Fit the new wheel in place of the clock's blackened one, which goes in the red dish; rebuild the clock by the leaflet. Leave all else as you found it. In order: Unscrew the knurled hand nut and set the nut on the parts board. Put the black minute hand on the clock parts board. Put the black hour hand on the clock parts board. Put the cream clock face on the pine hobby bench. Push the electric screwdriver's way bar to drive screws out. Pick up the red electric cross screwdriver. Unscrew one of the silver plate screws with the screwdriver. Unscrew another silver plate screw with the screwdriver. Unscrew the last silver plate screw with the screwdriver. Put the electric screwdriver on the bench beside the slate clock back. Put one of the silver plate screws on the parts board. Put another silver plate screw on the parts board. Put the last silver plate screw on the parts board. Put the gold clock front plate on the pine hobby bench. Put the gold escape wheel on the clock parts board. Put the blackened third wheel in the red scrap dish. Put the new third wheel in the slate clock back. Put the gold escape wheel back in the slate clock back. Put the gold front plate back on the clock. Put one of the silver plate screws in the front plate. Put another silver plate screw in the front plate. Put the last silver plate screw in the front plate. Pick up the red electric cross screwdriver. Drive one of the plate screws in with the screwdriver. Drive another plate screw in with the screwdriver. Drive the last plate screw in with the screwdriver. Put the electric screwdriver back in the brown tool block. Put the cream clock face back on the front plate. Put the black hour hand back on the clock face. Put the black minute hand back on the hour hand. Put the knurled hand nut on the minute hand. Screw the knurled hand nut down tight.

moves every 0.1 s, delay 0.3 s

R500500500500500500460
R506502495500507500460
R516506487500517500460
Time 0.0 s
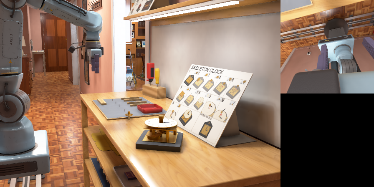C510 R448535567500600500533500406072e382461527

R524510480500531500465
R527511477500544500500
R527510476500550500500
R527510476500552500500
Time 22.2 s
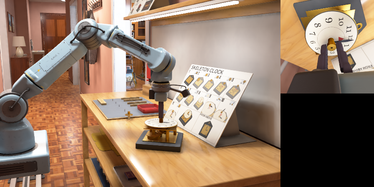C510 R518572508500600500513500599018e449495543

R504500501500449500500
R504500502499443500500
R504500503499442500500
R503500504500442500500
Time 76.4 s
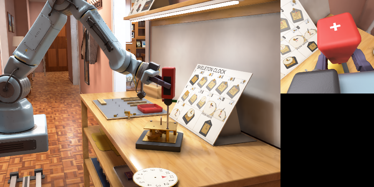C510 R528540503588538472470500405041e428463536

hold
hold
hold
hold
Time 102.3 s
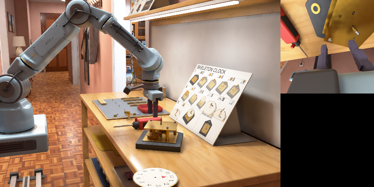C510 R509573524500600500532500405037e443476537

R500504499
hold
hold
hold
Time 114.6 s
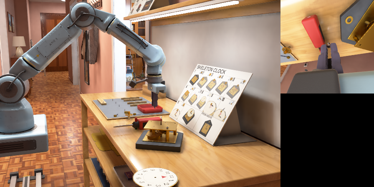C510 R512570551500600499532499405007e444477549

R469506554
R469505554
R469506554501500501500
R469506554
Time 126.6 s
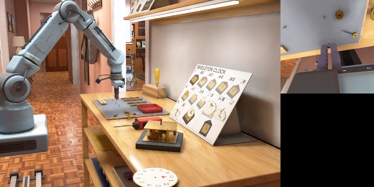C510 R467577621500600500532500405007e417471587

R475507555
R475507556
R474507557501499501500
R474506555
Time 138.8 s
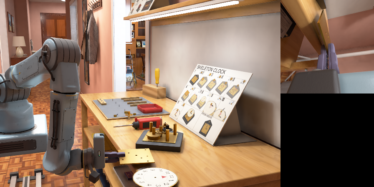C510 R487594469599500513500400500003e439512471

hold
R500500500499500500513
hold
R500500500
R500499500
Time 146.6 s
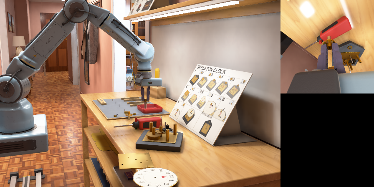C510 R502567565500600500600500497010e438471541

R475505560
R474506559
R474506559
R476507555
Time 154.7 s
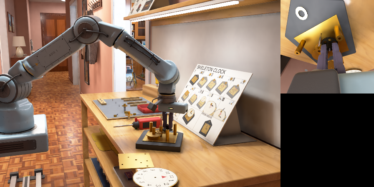C510 R524583514500600500589500455010e454491520

R500477500
R500470500
R500470501
R500469503
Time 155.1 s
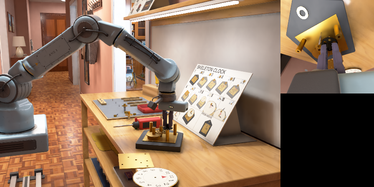C510 R524580514500600500589500455010e453491520

R499468509
R497476524
R495488540
R493499553
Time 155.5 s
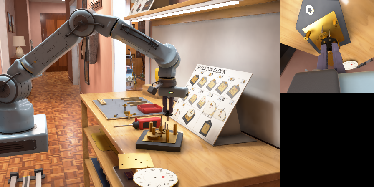C510 R524566515500600500589500455010e449485521

R492505559
R492508563
R492508564
R491508563
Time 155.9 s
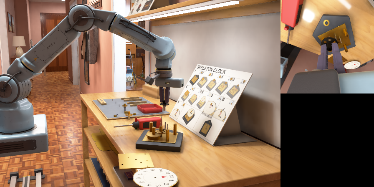C510 R522562533500600500589500455010e447480529

R491508564
R492508564
R492507564
R492507563
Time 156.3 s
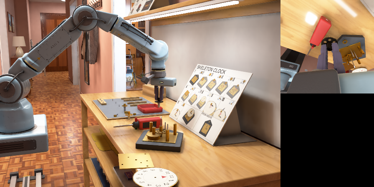C510 R518566561500600500589500455010e446479543

R491508562
R491508564
R491507563
R492507559
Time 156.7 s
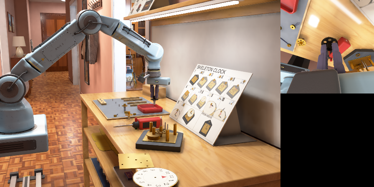C510 R514569588500600500589500455010e447482557

R493508553
R495512537
R498515519
R500510506
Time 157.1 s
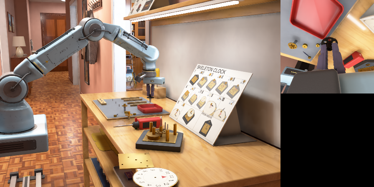C510 R511572615500600500589500455010e447489573

R500504502
hold
hold
R500508500
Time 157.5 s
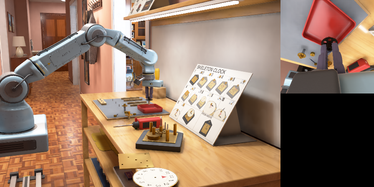C510 R510577622500600500589500455010e448495579

R500516500
R500518500
R500516500
R500512500
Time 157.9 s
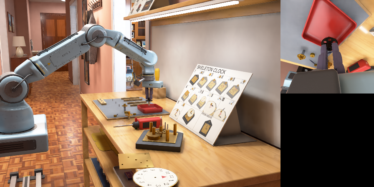C510 R510579622500600500589500455010e448496580

R500508500
R500503500
hold
hold
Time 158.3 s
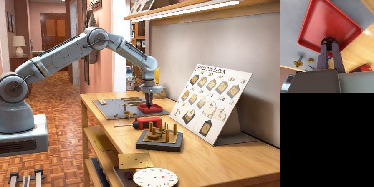C510 R510586623500600500589500455010e449499580

R500501500500500500510
R500500500500500500509
R499499500
R498496501
R498486500
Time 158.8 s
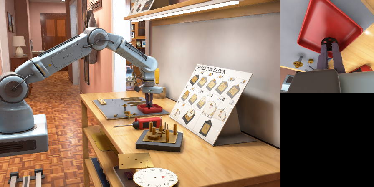C510 R510586623500600500589500455012e449499580

R497477497
R489476486
R479483475
R471492465
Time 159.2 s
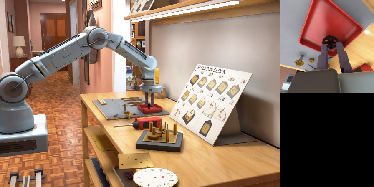C510 R509583623500600500589500455019e449498580

R467500459
R464504456
R465504457
R471503465
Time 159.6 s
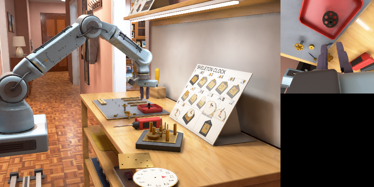C510 R501576613500600500589500455019e442484573

R479502475
R489501487
hold
hold
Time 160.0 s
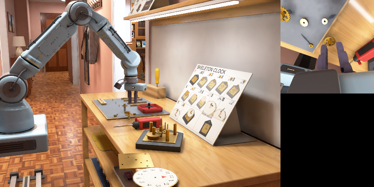C510 R486577595500600500589500455019e434472563

R500500500
R500501500
R499508499
R499516499
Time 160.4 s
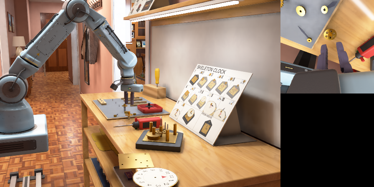C510 R484578592500600500589500455019e433470561

R500519499
R500518500
R500517500
R500514500
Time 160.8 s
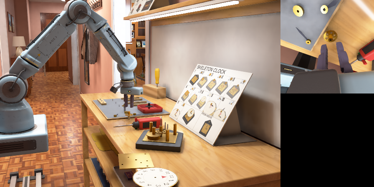C510 R483582591500600500589500455019e434472562

R500508500
R500502500
hold
hold
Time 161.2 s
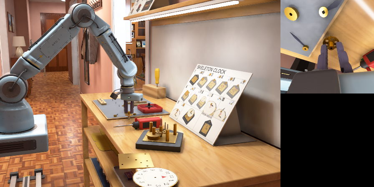C510 R483589591500600500589500455019e438475563

R501500500500500500481
R501500499
R501500499
hold
hold
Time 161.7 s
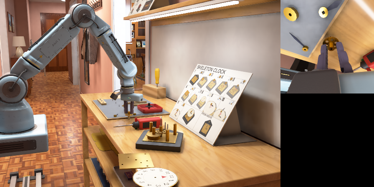C510 R483589591500600500589500455018e438476563

hold
hold
R502486497
R505473490
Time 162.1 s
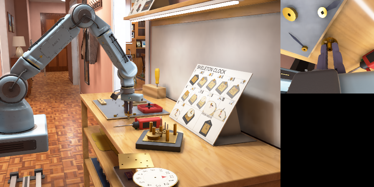C510 R484589591500600500589500455010e438476563

R513469474
R521472459
R527474449
R528475446
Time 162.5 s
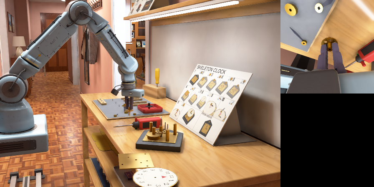C510 R485582588500600500589500455010e436473561

R528477445
R528476445
R528475445
R528476445
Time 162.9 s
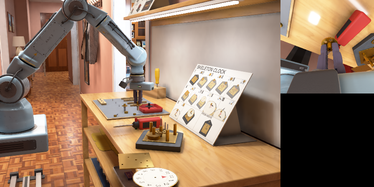C510 R497571566500600500589500455010e435469548

R528477445
R528478445
R528483446
R527492448
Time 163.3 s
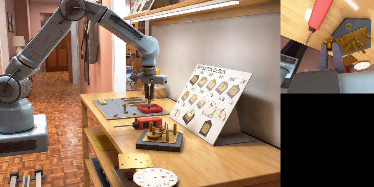C510 R509560542500600500589500455010e437470536

R521513459
R515532471
R509538485
R504531495
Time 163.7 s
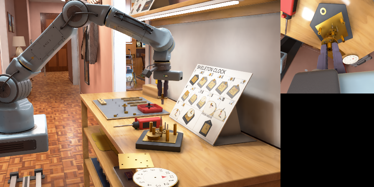C510 R521555519500600500589500455010e443477525

R500517500499500499500
R499506500
hold
hold
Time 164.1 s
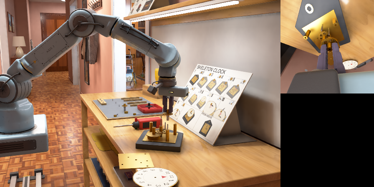C510 R524569514500600500589500455010e449485520

R501502501
R501504501
R501504500
hold
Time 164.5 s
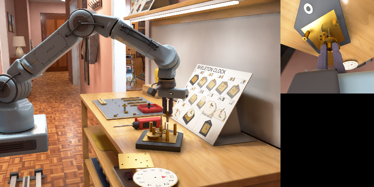C510 R524569514500600500589500455010e449485520

hold
hold
R499503500
R499505501
R500504501
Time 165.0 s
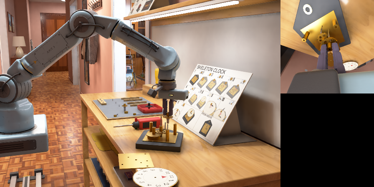C510 R524570514500600500589500455010e450486520

R500502500
hold
hold
R500509500
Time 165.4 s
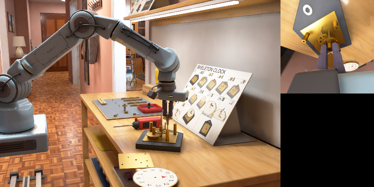C510 R524572514500600500589500455010e450486520

R500518500
R500522500
R500518500
R500514500
R500510500
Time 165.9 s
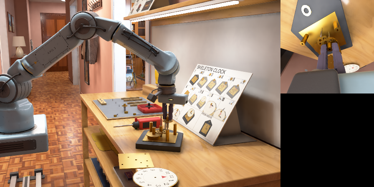C510 R524576514500600500589500455010e451488520

R500505500500500500500
hold
R500500500
hold
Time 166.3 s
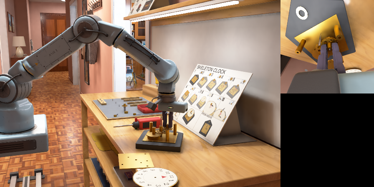C510 R524582514500600500589500455010e453491520

R500500500500500500510
R500500500500500500508
hold
hold
hold
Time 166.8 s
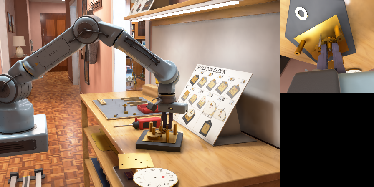C510 R524583514500600500589500455012e453491520

R499500500
R498497501
R498486502
R498476505500499500500
R493476517500498500500
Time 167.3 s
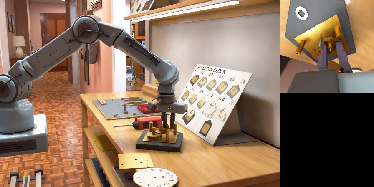C510 R524583514500600500589500455019e453491520

R486482532500498500500
R480491547500496500500
R476499557500494500500
R474503561500492501500
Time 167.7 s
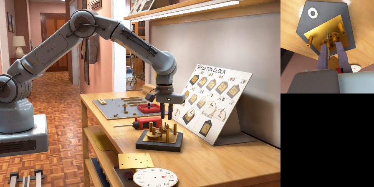C510 R521574519500600500590500456019e450486522

R474503561500492501500
R474503561500492500500
R473503562500492500500
R473502562500492500500
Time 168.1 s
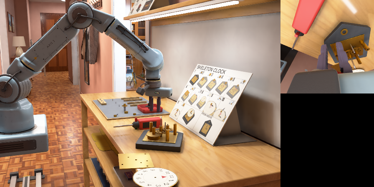C510 R511573543500600500594500465019e444477533

R474503562500491500500
R474503561500492500500
R474503561501492500500
R474502561501492500500
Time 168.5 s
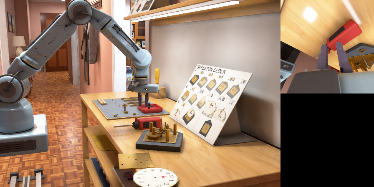C510 R499575570500600500597500477019e440473546

R473503562500492501500
R473503561500493500500
R475503558500495500500
R480502546500497500500
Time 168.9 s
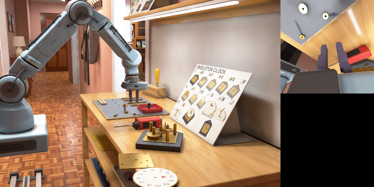C510 R488576597500600500599500489019e436473559

R486502533500498500500
R493500517
hold
hold
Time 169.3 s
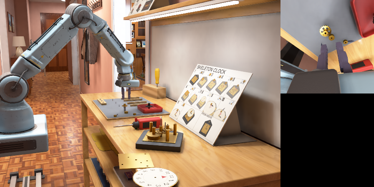C510 R478577619500600500600500496019e433475572

hold
hold
R500507500
R500513500
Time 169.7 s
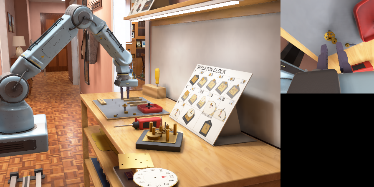C510 R477577622500600500600500497019e433476575

R500516500
R500515500
R501513500
R501511500
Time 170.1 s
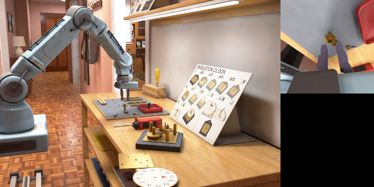C510 R477581622500600500600500497019e434477575

R501506500
hold
hold
hold
